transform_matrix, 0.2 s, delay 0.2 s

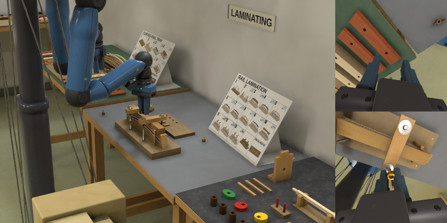R 310 -176 174, 0 0 -100, 52 -85 0, 15. L 337 431 197, 8 6 -99, -78 -62 -10, 44. Base. Camera -539 -1961 935, 44 82 -36, 88 -47 1
right matrix: 0.854 0.520 0.003 0.310 0.520 -0.854 -0.004 -0.176 0.000 0.005 -1.000 0.174; gripper: 0.015
left matrix: 0.619 -0.781 0.079 0.337 -0.785 -0.616 0.061 0.431 0.001 -0.100 -0.995 0.197; gripper: 0.044
base: 0.000 0.000 0.000

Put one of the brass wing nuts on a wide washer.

right matrix: 0.863 0.505 0.003 0.307 0.505 -0.863 -0.004 -0.170 0.001 0.005 -1.000 0.165; gripper: 0.000
